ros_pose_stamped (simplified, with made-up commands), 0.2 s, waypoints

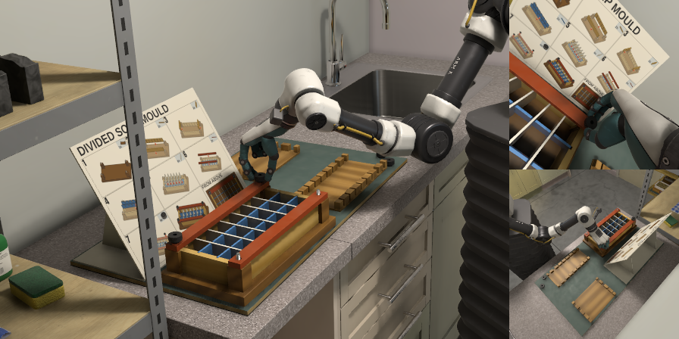R 548 -301 113, 0 1 -100, 62 -78 0, 20, tips 16 28 124, 24 64 126, 6 63 125, -10 41 61, -21 40 55. Base. Camera 1240 1172 815, -39 -84 -39, -90 44 -6
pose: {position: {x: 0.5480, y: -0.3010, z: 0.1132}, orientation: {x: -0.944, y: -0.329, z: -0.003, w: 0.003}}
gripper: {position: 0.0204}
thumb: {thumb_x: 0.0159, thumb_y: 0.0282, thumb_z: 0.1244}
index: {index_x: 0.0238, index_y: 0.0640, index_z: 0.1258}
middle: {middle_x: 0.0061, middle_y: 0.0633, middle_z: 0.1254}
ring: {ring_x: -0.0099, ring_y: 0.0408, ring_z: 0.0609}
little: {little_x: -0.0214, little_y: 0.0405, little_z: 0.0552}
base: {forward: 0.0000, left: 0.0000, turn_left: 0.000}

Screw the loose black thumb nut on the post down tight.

pose: {position: {x: 0.5477, y: -0.3018, z: 0.1134}, orientation: {x: -0.997, y: -0.082, z: 0.001, w: 0.002}}
gripper: {position: 0.0058}
thumb: {thumb_x: 0.0159, thumb_y: 0.0310, thumb_z: 0.1239}
index: {index_x: 0.0232, index_y: 0.0612, index_z: 0.1251}
middle: {middle_x: 0.0060, middle_y: 0.0619, middle_z: 0.1250}
ring: {ring_x: -0.0100, ring_y: 0.0409, ring_z: 0.0605}
little: {little_x: -0.0206, little_y: 0.0402, little_z: 0.0557}
base: {forward: -0.0001, left: 0.0000, turn_left: 0.000}
